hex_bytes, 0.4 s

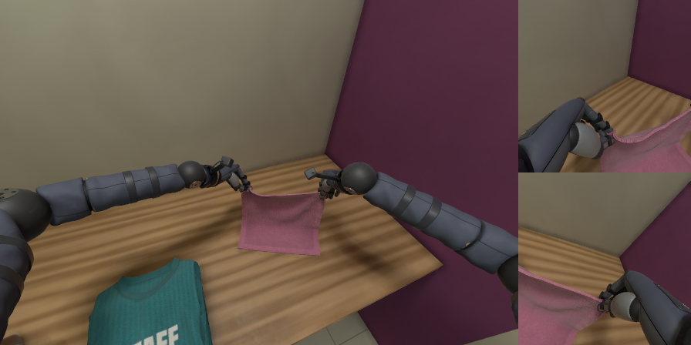R 209 500 456, -8 99 7, 14 -6 99, 0, tips 16 47 125, 23 57 127, 2 49 125, -12 47 122, -28 49 109. L -41 501 493, 58 81 -3, -12 4 -99, 0, tips 16 -36 124, 22 -51 126, 6 -50 126, -12 -47 122, -28 -49 109. Base. Head 0 41. Camera 701, 0 66 75, 100 0 0

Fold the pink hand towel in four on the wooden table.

7E497D96181D7F17FFFFF80080080080080080080080080080080080080080080074068691C7EA7DE803FFF800800800800800800800800800800800800800800800800800800800800
